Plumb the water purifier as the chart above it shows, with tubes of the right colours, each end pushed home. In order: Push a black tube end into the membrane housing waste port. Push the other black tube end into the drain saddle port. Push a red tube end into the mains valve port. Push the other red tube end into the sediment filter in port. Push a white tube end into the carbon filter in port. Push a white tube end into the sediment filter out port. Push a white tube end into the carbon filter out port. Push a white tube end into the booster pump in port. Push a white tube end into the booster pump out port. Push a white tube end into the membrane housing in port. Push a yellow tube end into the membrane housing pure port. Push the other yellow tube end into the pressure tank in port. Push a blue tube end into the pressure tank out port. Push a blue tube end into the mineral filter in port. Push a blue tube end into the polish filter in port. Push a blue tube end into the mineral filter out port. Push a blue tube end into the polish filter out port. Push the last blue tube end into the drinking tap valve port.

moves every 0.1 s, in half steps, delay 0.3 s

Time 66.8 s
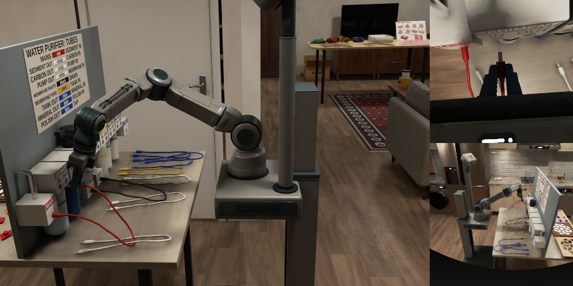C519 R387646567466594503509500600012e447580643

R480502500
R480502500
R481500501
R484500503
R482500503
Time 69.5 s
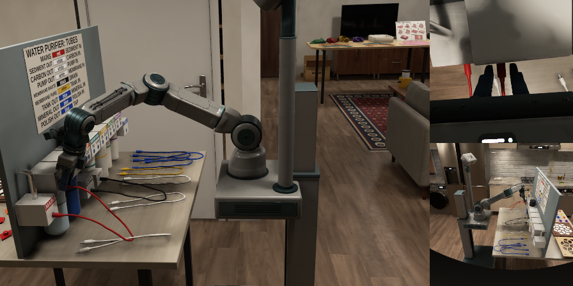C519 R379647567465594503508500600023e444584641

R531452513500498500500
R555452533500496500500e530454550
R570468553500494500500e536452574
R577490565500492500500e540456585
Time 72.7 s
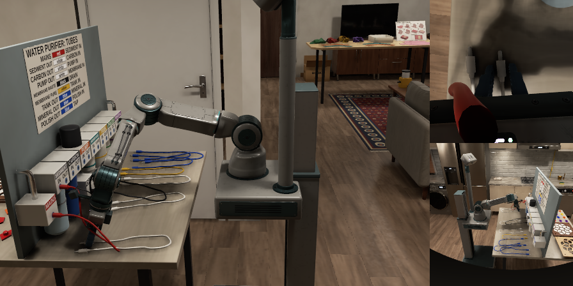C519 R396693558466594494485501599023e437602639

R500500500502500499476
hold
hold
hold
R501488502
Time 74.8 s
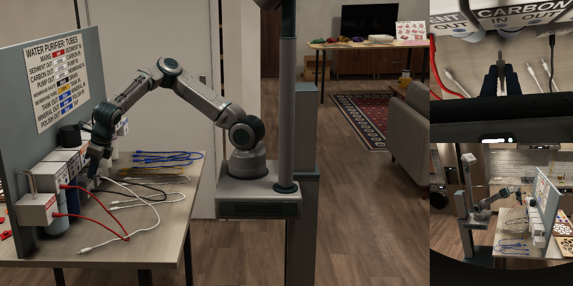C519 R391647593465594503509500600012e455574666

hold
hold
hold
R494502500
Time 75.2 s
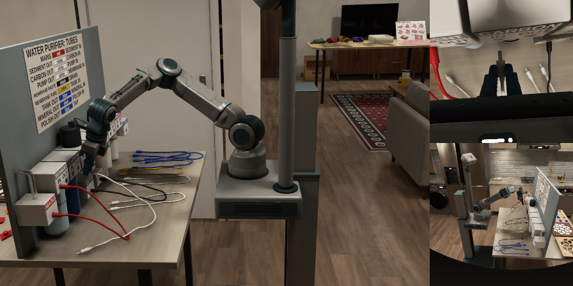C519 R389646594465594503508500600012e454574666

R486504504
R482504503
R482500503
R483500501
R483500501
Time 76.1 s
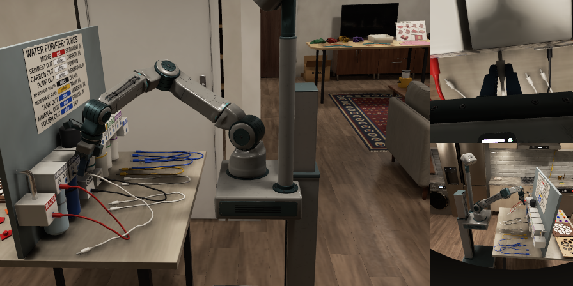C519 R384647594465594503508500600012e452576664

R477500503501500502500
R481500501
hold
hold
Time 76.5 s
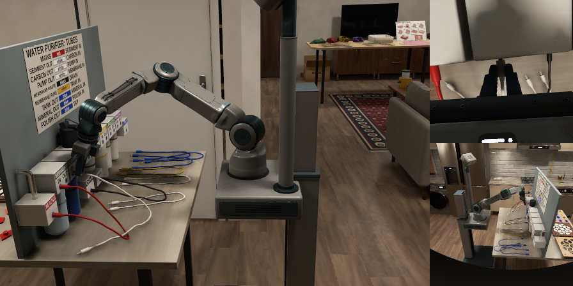C519 R381647594466594504508499600012e451579663

R496500500
R504500500
hold
R504500500
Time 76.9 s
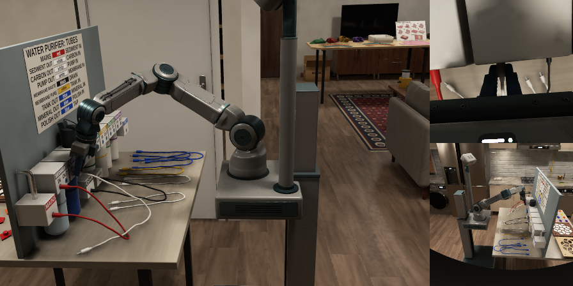C519 R381647594467594504508499600012e451579663

hold
hold
R504500500500500500514
R504500500500500500507
hold
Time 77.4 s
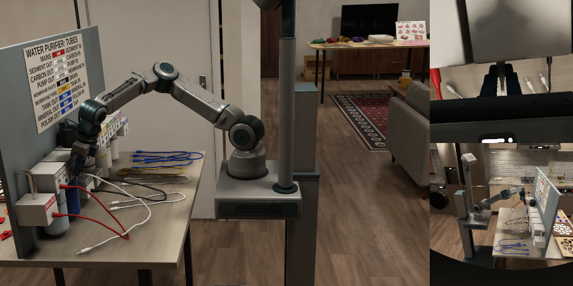C519 R381647594465593504508499600012e451578664

hold
R504486498
R512464493
R522448469500494500500
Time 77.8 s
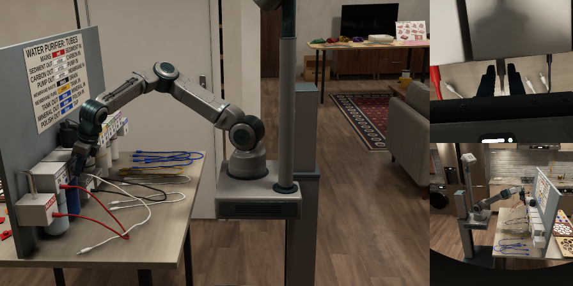C519 R382647594464593503508499600019e451578664

R525452435502488499500e498488464
R522466408502482499500e486502445
R518482393499478498500e479512435
R516494389499474498500e479516431
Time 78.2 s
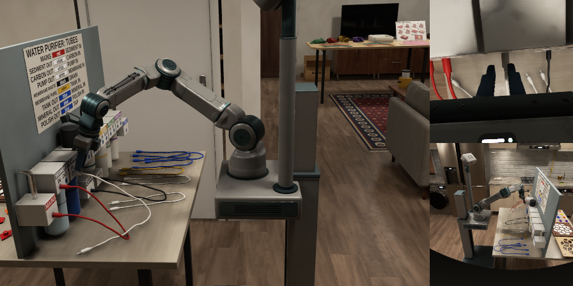C519 R385640591464593503506499600019e453575663

R515500387500472500500e478522427
R513524403500470500500e476530443
R512560432500470500500e476538469
R513592464500470500500e474544496
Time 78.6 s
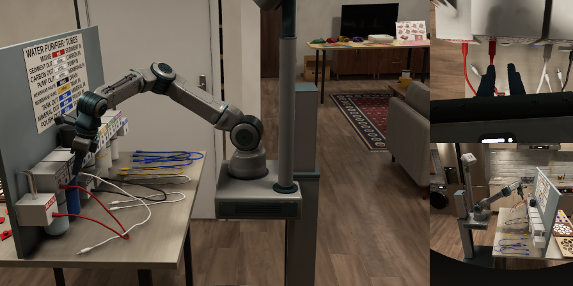C519 R388636569465594497490499599019e450576650

R516606480498470501500e474548511
R522596486497474499500e480540515
R529576488499480498500e486532508
R534556483500484500500e490522502
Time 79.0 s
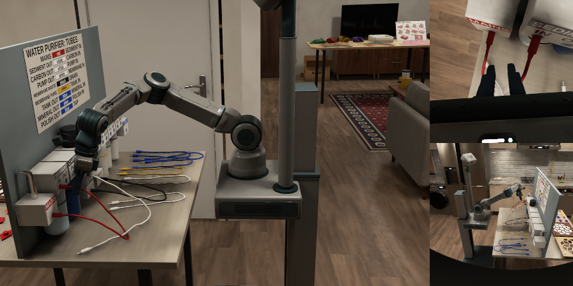C519 R391652556467594490467499594019e444586643

R536550483500486500500
R526558480500486500500
R507570475500486500500
R496570469500486500500e482550477
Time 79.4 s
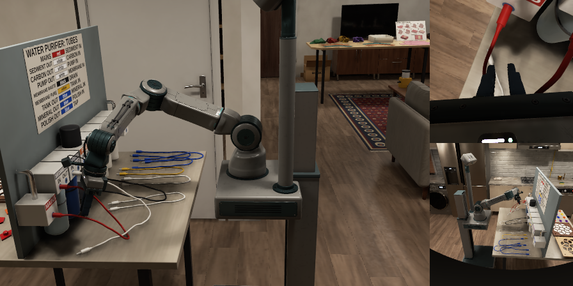C519 R398666553469594485455499589019e441591644

R497560473500490500500
R503540481
R503518492500498500500
R501504497
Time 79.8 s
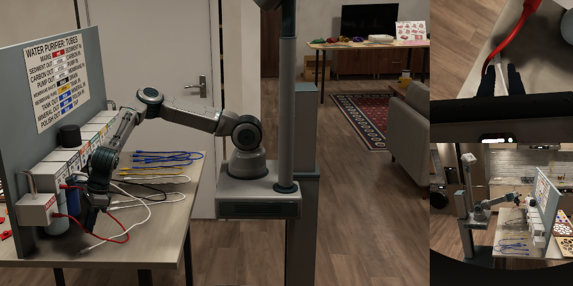C519 R399679548471594483447499585019e438599640

hold
hold
R493518488500498500505
R485536480498496501500
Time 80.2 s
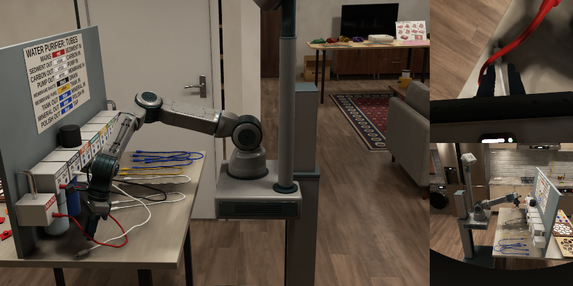C519 R399681547471594482446499584019e438600639

R482548477
R482546484500496500500
R487536490e493534488
R491528495
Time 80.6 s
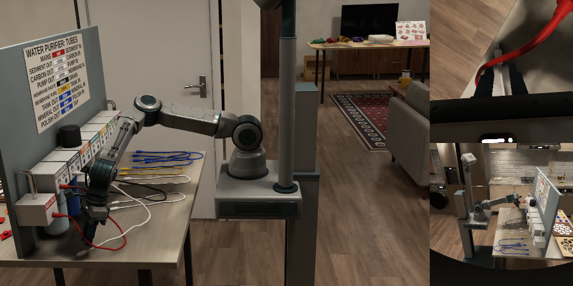C519 R397687544471594481445500584024e437604636

R495516498
hold
hold
hold
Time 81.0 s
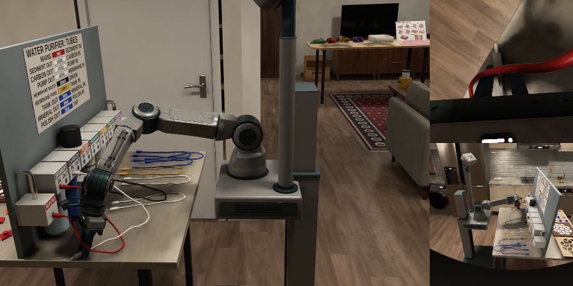C519 R395692542472594481444500583024e436609634

R500484500500500500503
R503468501
R509454505
R515452511
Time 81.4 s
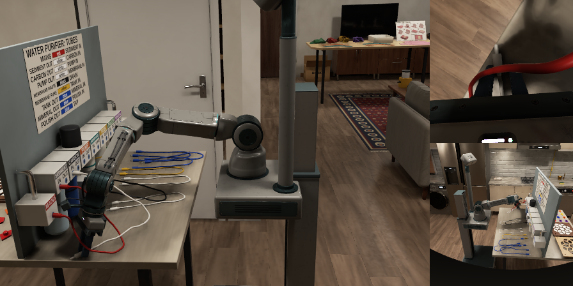C519 R395692542471594481444500583027e436609633

R517458510
R515468509
R509484505e501496513
R503494503e499504507
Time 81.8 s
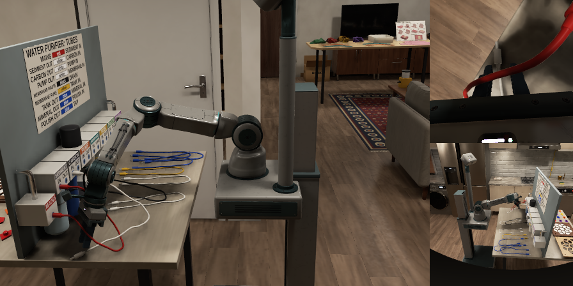C519 R397684543471594481444500583027e437604635

Re499504503
hold
hold
R488516488500500500497
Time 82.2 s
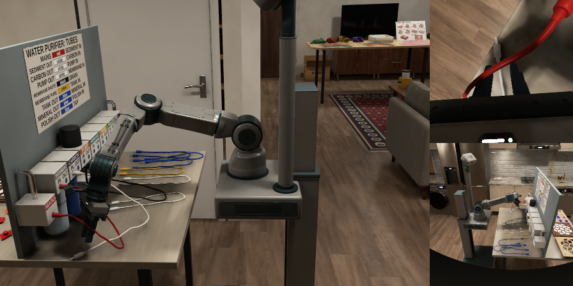C519 R399681544471594481444500583027e437602637

R478534474500498500500
R475548471
R480546478499498498500
R486538488
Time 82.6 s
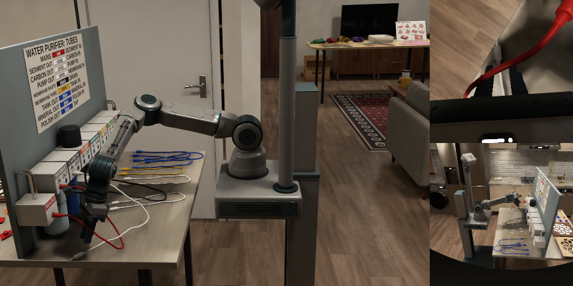C519 R397683543471594481444500583024e437602636

R492530490
R496518495
R499510498
hold
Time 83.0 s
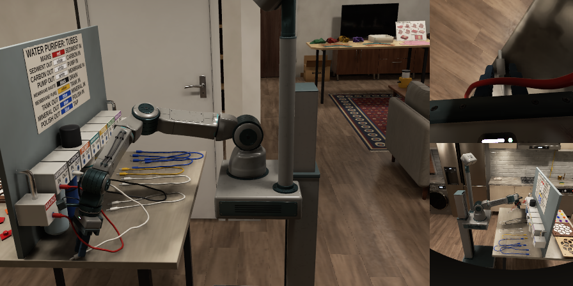C519 R393691539472594480443501582024e436609631

hold
hold
hold
hold
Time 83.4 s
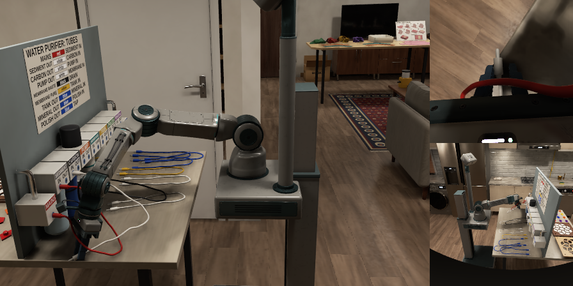C519 R393692539472594480443501582024e436610630

hold
hold
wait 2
R500502500500500500476
hold
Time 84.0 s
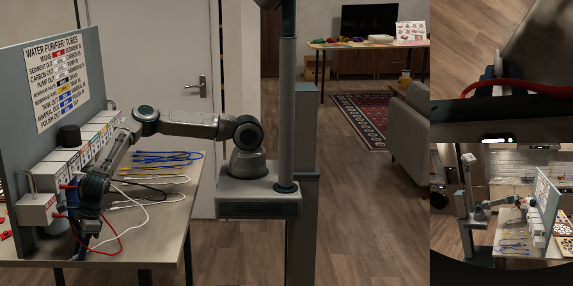C519 R393692538472594480443501582024e436610630

hold
hold
R507494501
R529470503e504478514
R542442513498504501500e508456529
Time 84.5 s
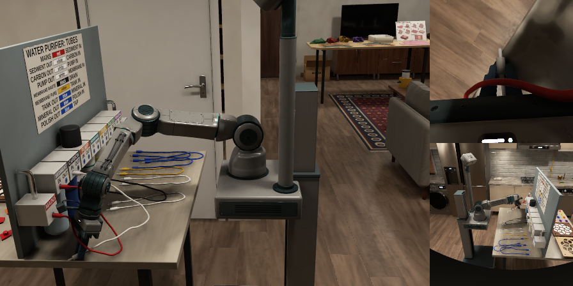C519 R393692538472594480443500582013e436610630

R523422540497512503500e511442547
R499414564497518503500e515436561
R491410576497524503500e521430565
R498402568496528506500e530424555
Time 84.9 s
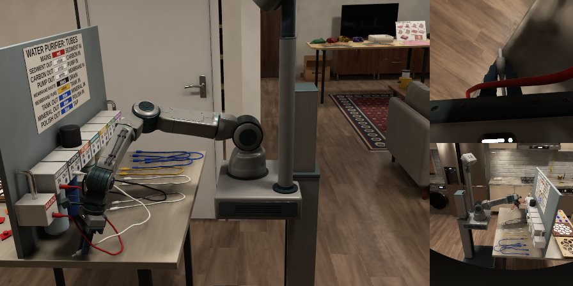C519 R398687539471594480443501582012e437606633

R498394546497532508500e533426532
R491386525498534510500e534430508
R489382509498534510500e534434488
R489384511499536509500e537436484
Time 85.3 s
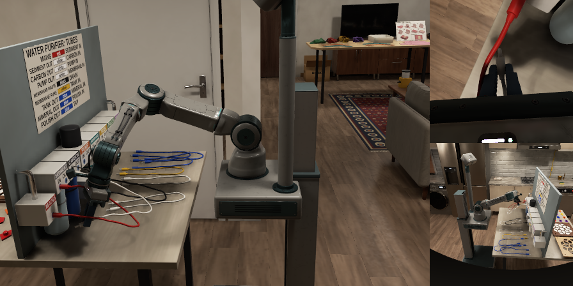C519 R398666554464592483459501591012e443588646

R493392529499534509500e540440496
R493412555499534509500e538446519
R493454586499530509500
R490498600499528507500
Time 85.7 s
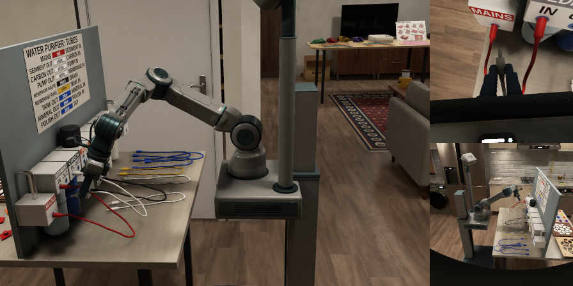C519 R395643557455589492483500598012e450575645

R482540586500522506500
R475558558502516504500e493514525
R476560525501508502500e480528509
R481546510
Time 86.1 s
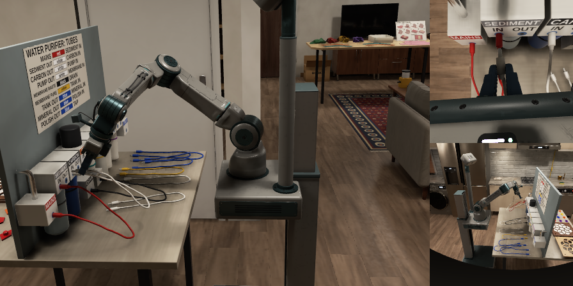C519 R394636571449586500501501600012e455569652

R490524502
hold
hold
hold
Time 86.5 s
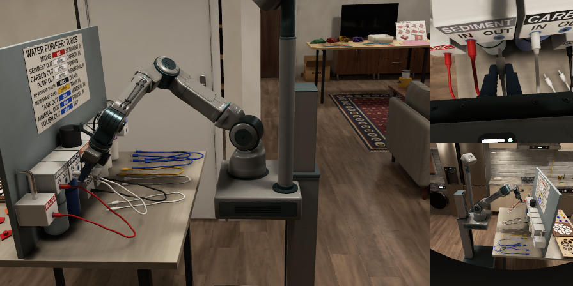C519 R389647579448585504508500600012e453573655

hold
hold
hold
R492502501501500497500
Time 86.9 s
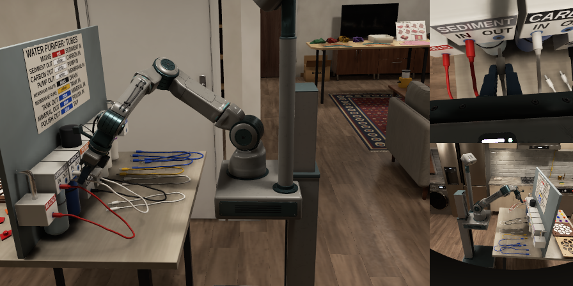C519 R389647579448585504508501600012e453573655

R484504503500500494500
R479504502
R481500501
R485498500
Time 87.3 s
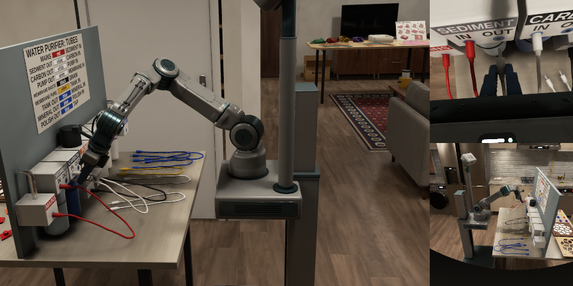C519 R388647579449586504508500600012e452573654

R483498501
R482500503
R479500502
R474500505
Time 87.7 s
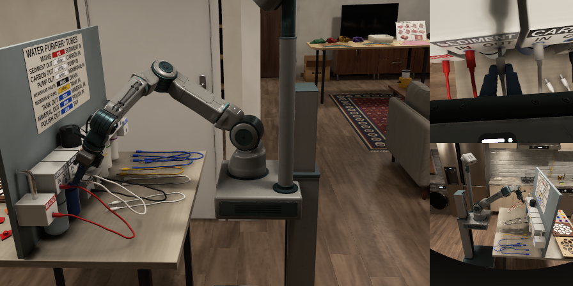C519 R384648579450587504508500600012e451575654

R473502503
R476502504
Re494508500
hold
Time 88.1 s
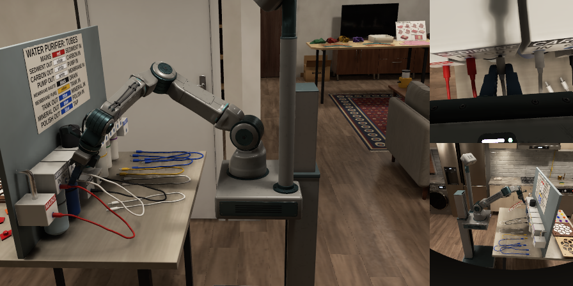C519 R381648579451587504508500600012e450577653

hold
hold
R496502500
R504500500
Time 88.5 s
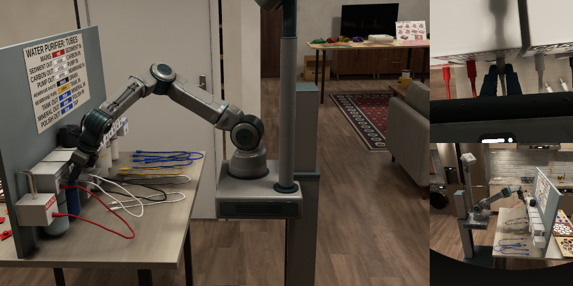C519 R381648579451587504508500600012e449577653

R506500500
hold
R505500502
hold
hold
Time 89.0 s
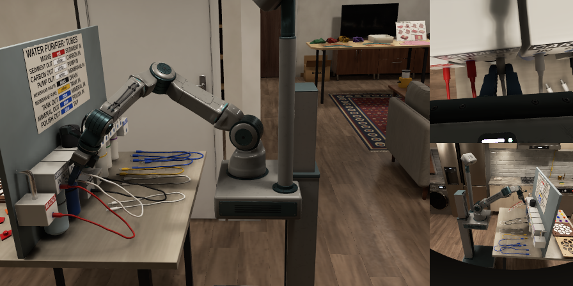C519 R381648579450586503508501600012e450576654

R500498500500500500500
hold
R502498499
hold
R502498499500500500515
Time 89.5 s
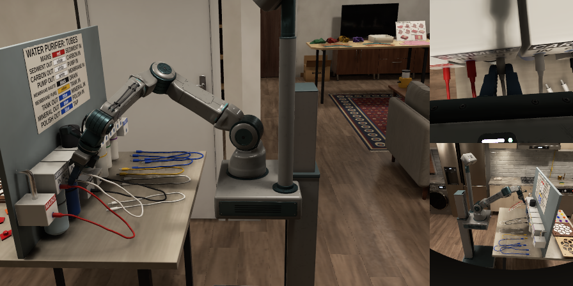C519 R381648579450586503508501600012e450576653

R502498499500500500511
hold
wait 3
R505494502
R519474505
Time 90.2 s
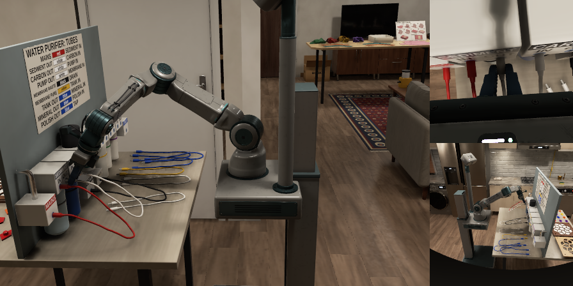C519 R381648579450586503508501600027e450576653

R537456517500498500500
R553452543501494497500e543458551
R559464568500490496500e552460578
R560478585500486494500e558468593
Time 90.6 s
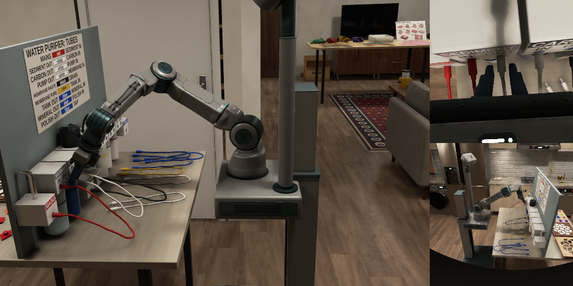C519 R383644580450586503508501600023e453572655

R558488593501482493500e561474598
R559496594501480491500e563486599
R556510591502480490500e558498597
R551534585502480490500e546516589
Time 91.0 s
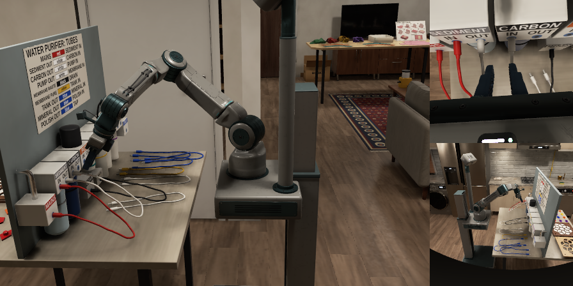C519 R395638593452588499500501600023e464565672

R540562570502478490500
R526588546502478490500
R515604524502480490500e477552533
R507612510502480490500e463558520
